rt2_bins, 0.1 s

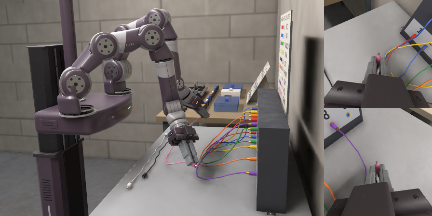R 457 -148 78, 43 -58 -70, -66 -72 20, 13. L 437 278 138, 49 51 -71, 71 -70 -1, 12. Base. Camera 667 -1245 510, -27 94 -21, 96 26 -3

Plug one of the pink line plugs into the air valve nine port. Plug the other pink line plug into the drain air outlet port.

0 138 122 129 126 130 142 255 138 112 134 128 128 113 255 128 128 128
